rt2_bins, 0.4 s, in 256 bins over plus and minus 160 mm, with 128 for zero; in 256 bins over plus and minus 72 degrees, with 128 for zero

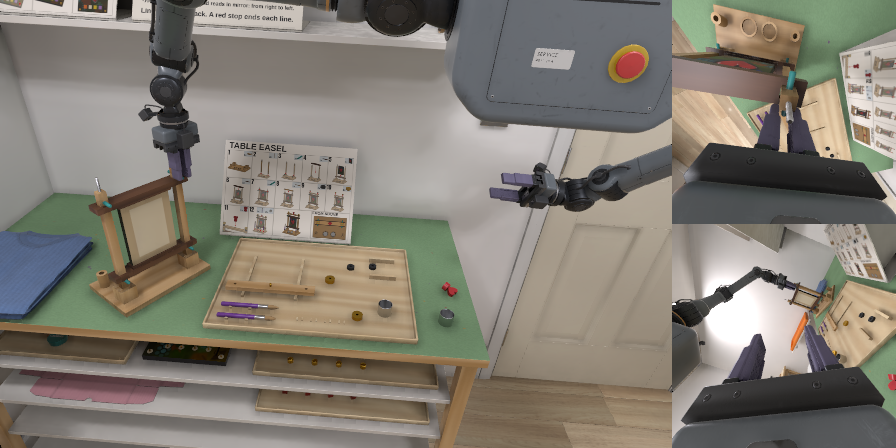R 324 -70 1106, -13 99 10, 48 15 -86, 56. L 231 724 1108, 0 0 -100, 86 -52 0, 16. Base. Camera -726 264 1593, 85 6 -52, 10 -99 5

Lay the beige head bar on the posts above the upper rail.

0 128 128 128 128 128 128 103 116 100 146 128 128 136 147 128 128 128
